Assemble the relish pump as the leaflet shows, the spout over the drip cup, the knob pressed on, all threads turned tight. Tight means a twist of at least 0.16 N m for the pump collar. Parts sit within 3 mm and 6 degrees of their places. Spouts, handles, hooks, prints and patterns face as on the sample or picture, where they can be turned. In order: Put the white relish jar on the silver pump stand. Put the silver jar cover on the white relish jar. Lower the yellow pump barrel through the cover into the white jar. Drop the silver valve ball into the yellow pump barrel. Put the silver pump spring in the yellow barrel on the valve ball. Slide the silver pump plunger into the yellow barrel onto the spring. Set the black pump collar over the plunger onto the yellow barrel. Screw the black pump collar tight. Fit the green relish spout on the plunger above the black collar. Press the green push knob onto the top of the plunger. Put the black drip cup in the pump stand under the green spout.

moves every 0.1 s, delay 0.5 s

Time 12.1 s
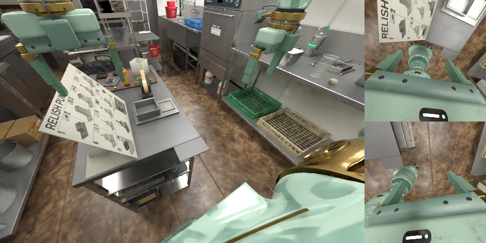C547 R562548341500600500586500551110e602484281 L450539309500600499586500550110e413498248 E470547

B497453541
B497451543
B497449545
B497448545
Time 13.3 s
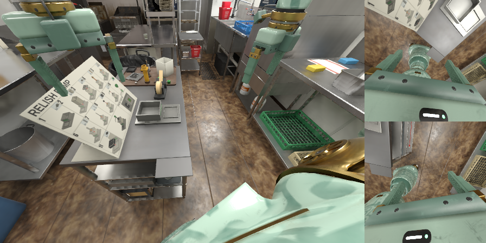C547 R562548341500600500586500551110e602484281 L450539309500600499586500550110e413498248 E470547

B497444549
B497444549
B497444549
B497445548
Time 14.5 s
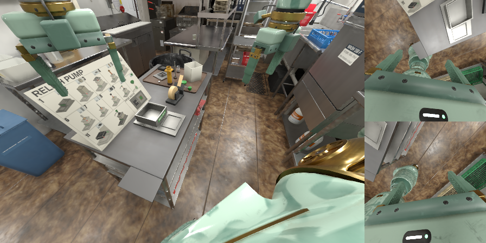C547 R562548341500600500586500551110e600484278 L450539309500600499586500550110e411498249 E470547

B497456538
B497458536
B497460535
R500499499 B497463533
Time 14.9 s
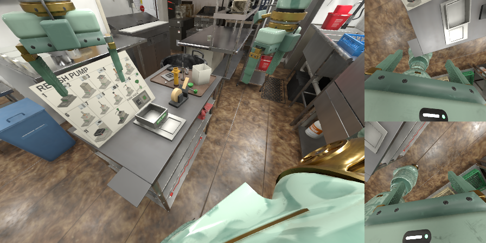C547 R562548341500600500586500551110e601484279 L450539309500600499586500550110e411498249 E470547

B497465531
B497467529
B497469527
B498473524
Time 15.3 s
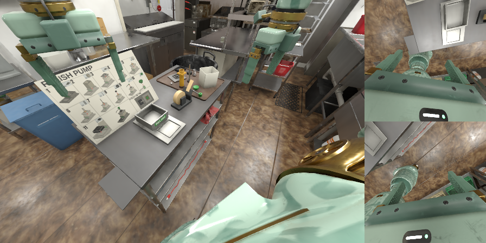C547 R562548341500600500586500551110e602484281 L450539309500600499586500550110e413498248 E470547

B498475522
B498477520
B498480517
B499483515
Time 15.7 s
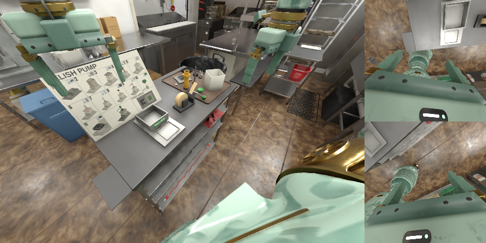C547 R562548340500600500586500551110e602484281 L450539309500600499586500550110e413498248 E470547

B499486512
B499489510
B499491507
B499494505
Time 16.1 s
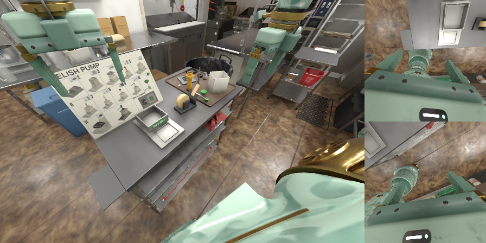C547 R562548340500600500586500551110e602484281 L450539309500600499586501550110e413498248 E470547

hold
hold
hold
B500499500
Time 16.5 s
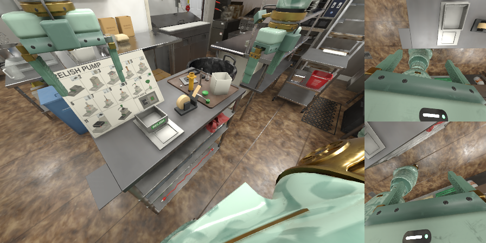C547 R562548340500600500586500551110e602484281 L450539309500600499586500550110e413498248 E470547

B501496500
B503491501
B505486501
B506480502
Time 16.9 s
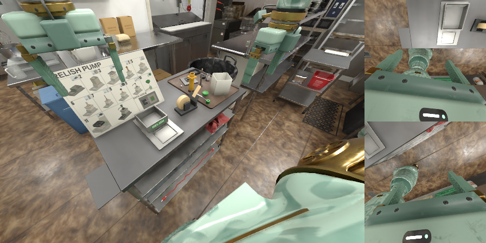C547 R562548340500600500586500551110e602484281 L450539309500600499586500550110e413498248 E470547

B507475502
B509470502
B511466502
B513461503
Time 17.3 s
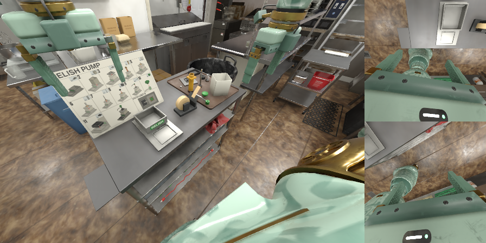C547 R562548341500600500586500551110e602484280 L450539309500600499586500550110e413498248 E470547

B514457504
B515452504
B516448504
B517445504
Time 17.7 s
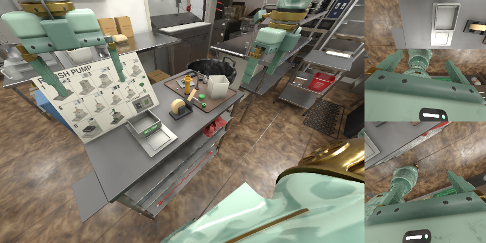C547 R562548341500600500586500551110e602484281 L450539309500600499586500550110e413498249 E470547

B518441505
B519439505
B520436505
B520434505
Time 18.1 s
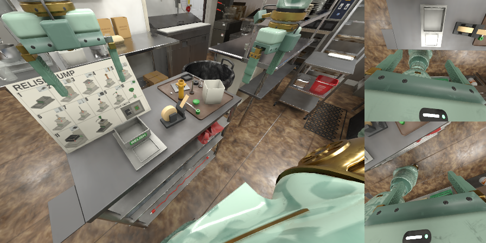C547 R562548340500600500586500551110e602484281 L450539309500600499586500550110e413498248 E470547

B521432505
B522430505
B522430505
B522429506
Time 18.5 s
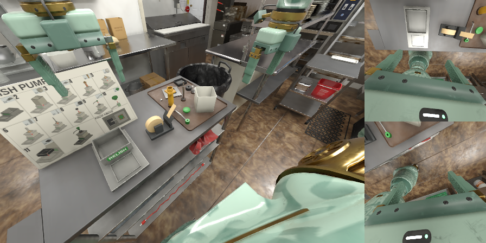C547 R562548340500600500586500551110e602484281 L450539309500600499586500550110e413498248 E470547

B522429506
B522430505
B522431505
B522431505
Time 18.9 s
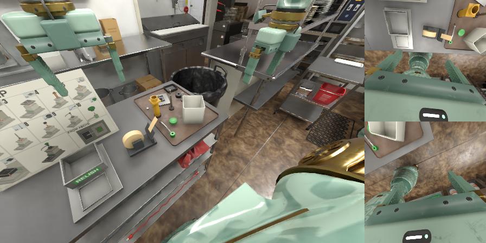C547 R562548340500600500586500551110e600484278 L450539309500600499586500550110e411498246 E470547

B521433506
B520435505
B520437505
B519439505
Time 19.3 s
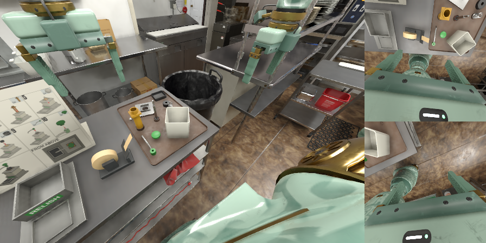C547 R562548340500600500586500551110e599484278 L450539309500600499586500550110e410498246 E470547

B518443504
B517447504
B516449504
B514453504
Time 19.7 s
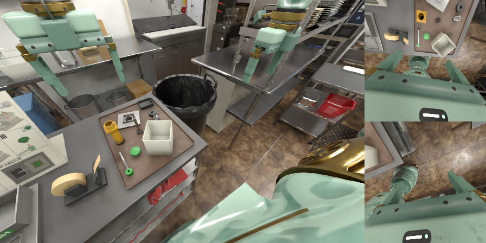C547 R562548340500600500586500551110e602484281 L450539309500600499586500550110e413498248 E470547

B513457503
B512462503
B510467502
B509472502
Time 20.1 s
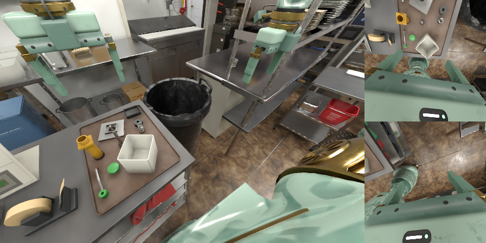C547 R562548340499600500586500551110e600484279 L450539309500600499586501550110e411498246 E470547

B507477502
B506482502
B504487501
B502493500
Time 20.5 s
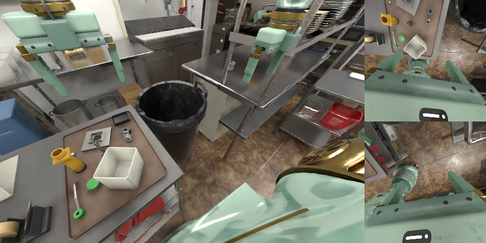C547 R562548340500600500586500551110e602484281 L450539309500600499586501550110e413498248 E470547

hold
hold
hold
hold
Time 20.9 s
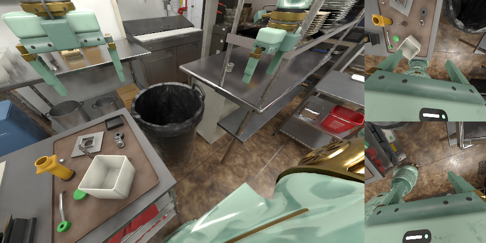C547 R562548340499600500586500551110e602484281 L450539309500600499586501550110e413498248 E470547

hold
hold
hold
E505499
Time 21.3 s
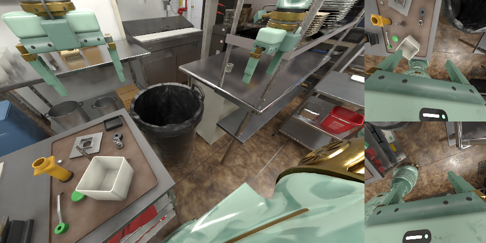C547 R562548340500600500586500551110e602484281 L450539309500600499586500550110e413498249 E470547

E523495
E553489
E588482
E618476
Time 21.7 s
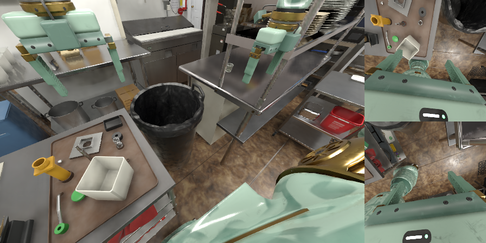C547 R562548340500600500586500551110e602484281 L450539309500600499586500550110e413498248 E470547

E638472
E646470
E639471
E620475
